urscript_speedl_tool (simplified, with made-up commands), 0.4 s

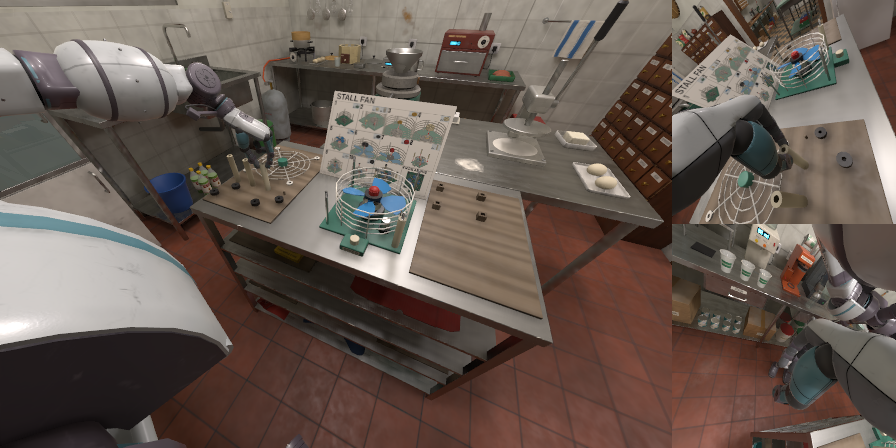R 638 211 -64, 0 100 0, -76 0 -64, 36, tips 21 30 153, 30 86 155, 6 86 155. L -247 382 674, 0 100 0, -100 0 -7, 2, tips 21 -43 152, 24 -76 154, 9 -55 83. Base. Head 45 45. Camera 496, 0 70 71, 100 0 0

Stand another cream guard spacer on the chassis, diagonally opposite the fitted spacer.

right: speedl(in_tool([0.000, 0.000, 0.000, 0.00, 0.00, 0.00]), a=5)
right: rq_move(179)
right: set_thumb([0.000, 0.000, 0.000])
right: set_index([0.000, 0.000, 0.000])
right: set_middle([0.000, 0.000, 0.000])
left: speedl(in_tool([0.001, -0.031, -0.091, 0.00, 0.00, 0.00]), a=5)
left: rq_move(255)
left: set_thumb([0.000, 0.000, 0.000])
left: set_index([0.000, 0.000, 0.000])
left: set_middle([0.000, -0.003, -0.009])
set_base([0.000, 0.000, 0.000])
set_head([0.00, 0.00])
